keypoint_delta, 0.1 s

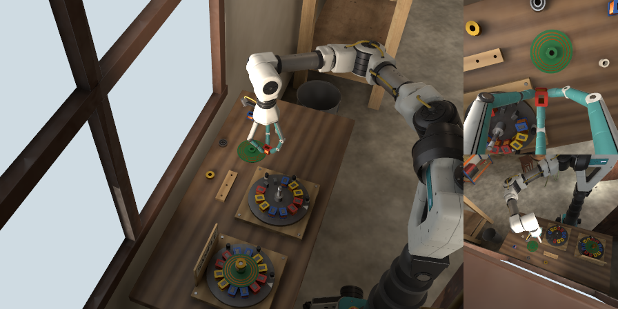R 111 1292 1093, 6 100 -4, 91 -4 42, 22, tips 0 -16 199, 16 10 199, -15 9 199. Base. Camera 1386, 0 77 64, 100 0 0

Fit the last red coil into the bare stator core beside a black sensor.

R496502427512500505489501482t500508497i489493496m510494496 B500500500
